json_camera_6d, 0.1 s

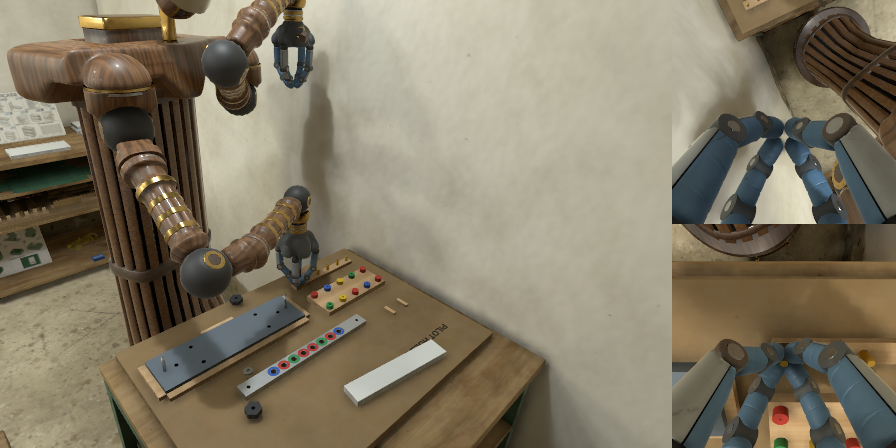R -126 177 1397, -5 89 46, 100 5 0, 6, tips 0 -13 179, 13 0 179, 0 13 179, -13 0 179. L -138 -457 1391, -5 88 46, -40 41 -82, 10, tips 0 15 179, 14 0 178, 0 -15 179, -14 1 178. Base. Camera 867, 4 -89 -46
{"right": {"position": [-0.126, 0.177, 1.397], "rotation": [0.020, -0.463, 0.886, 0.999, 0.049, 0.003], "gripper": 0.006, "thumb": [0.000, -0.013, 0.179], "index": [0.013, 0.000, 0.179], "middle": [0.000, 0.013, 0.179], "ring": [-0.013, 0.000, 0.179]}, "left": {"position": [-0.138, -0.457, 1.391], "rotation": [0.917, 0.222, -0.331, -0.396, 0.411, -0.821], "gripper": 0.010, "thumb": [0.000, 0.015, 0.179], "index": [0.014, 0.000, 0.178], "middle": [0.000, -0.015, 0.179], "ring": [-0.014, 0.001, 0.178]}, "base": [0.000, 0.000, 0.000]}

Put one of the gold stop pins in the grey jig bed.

{"right": {"position": [-0.126, 0.176, 1.396], "rotation": [0.020, -0.463, 0.886, 0.999, 0.049, 0.003], "gripper": 0.000, "thumb": [0.000, -0.003, 0.173], "index": [-0.003, 0.000, 0.170], "middle": [0.000, -0.003, 0.170], "ring": [0.003, 0.000, 0.170]}, "left": {"position": [-0.138, -0.457, 1.391], "rotation": [0.917, 0.221, -0.332, -0.396, 0.410, -0.821], "gripper": 0.010, "thumb": [0.000, 0.014, 0.179], "index": [0.015, 0.000, 0.179], "middle": [0.000, -0.015, 0.179], "ring": [-0.015, 0.000, 0.179]}, "base": [0.000, 0.000, 0.000]}
